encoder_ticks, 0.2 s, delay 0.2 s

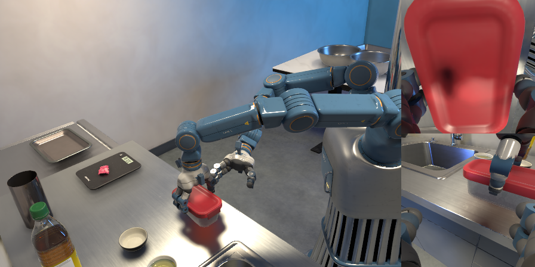R joints 23 92 57 92 48 -2 -58, 535 214 58, 30 92 -26, 95 -31 0, 105, tips 0 -64 116, 15 63 117, -15 63 117. L joints 13 66 7 36 -27 76 40, 644 315 69, 0 0 -100, -71 -70 0, 94, tips 0 59 116, 15 -58 117, -15 -57 117. Torso joints 234. Camera 477 1164 751, 13 -87 -47, -99 -10 -10
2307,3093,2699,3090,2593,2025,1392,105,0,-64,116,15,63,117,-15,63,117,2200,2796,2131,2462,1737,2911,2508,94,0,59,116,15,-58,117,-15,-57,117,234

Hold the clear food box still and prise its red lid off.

2308,3093,2700,3090,2592,2025,1392,105,0,-65,116,15,63,117,-15,63,117,2199,2790,2131,2465,1738,2914,2508,77,0,42,118,15,-44,119,-15,-44,119,234
